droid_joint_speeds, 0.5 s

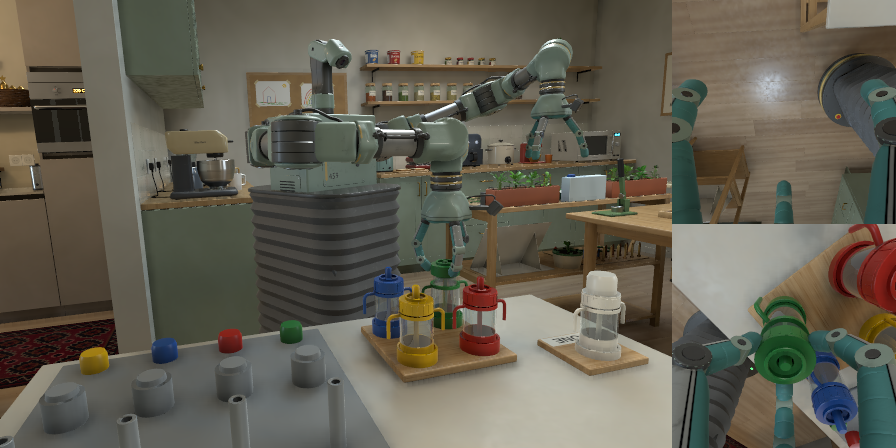R joints 91 30 -93 94 -123 106 -57, 526 -137 136, 0 0 -100, -5 -100 0, 49, tips 0 -31 146, 29 17 146, -28 17 146. L joints 118 47 -101 81 -119 128 -102, 526 340 336, 0 0 -100, 0 -100 0, 142, tips 0 82 147, 71 -41 147, -71 -41 147. Torso joints 319. Base. Camera 1006 -870 373, -72 67 -17, 68 73 -4

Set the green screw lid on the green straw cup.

[-0.05, -0.01, -0.01, -0.01, -0.02, -0.04, 0.02, 0.76, 0.000, 0.000, 0.000, -0.002, 0.001, 0.000, 0.001, 0.000, -0.002, 0.00, 0.00, 0.00, 0.00, 0.00, 0.00, 0.00, 0.00, 0.000, 0.000, 0.000, 0.000, 0.000, 0.000, 0.000, 0.000, 0.000, 0.000, 0.000, 0.000, 0.000]
